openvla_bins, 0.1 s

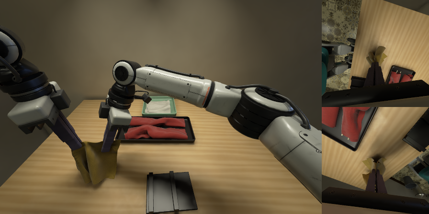R -183 133 411, -39 85 35, 43 51 -74, 3. L -245 105 354, 9 80 60, -41 -52 75, 2. Base. Head 0 34. Camera 452, 0 -82 -57

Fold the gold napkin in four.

132 122 125 130 133 125 11 132 124 126 129 132 129 1 128 128 128 128 128
